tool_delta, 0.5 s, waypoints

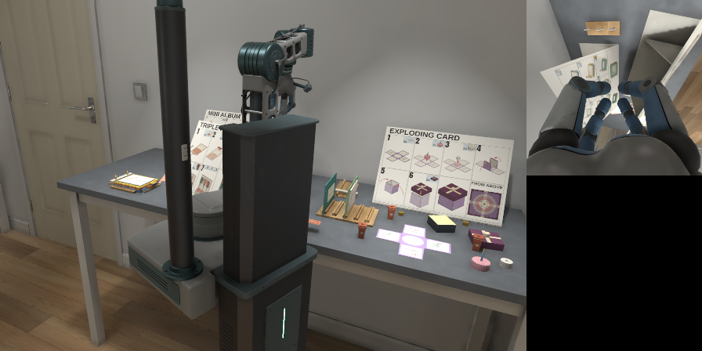R 51 244 1329, -10 95 29, -94 0 -34, 24, tips 0 -21 157, 22 0 157, 0 22 158, -21 0 157. Base. Camera 557, 1 33 94, 100 -3 0

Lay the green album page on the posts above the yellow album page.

R643357528511517498500t500500500i500500500m500500499r500500500 B500500500
